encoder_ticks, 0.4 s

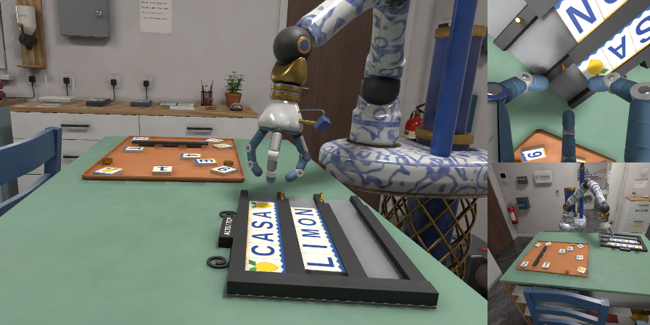R joints -69 40 -35 93 31 46 9, 446 380 55, 12 12 -99, 97 21 14, 55, tips 0 -36 139, 30 18 138, -31 18 138. Torso joints 545. Base. Camera 593 1081 259, -12 -96 -24, -99 12 4
1264,2505,1652,3111,2405,2572,2153,55,0,-36,139,30,18,138,-31,18,138,545,0,0,2048

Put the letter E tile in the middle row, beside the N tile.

1342,2539,1559,3105,2486,2705,2410,58,0,-36,138,32,18,138,-32,18,138,544,0,0,2048
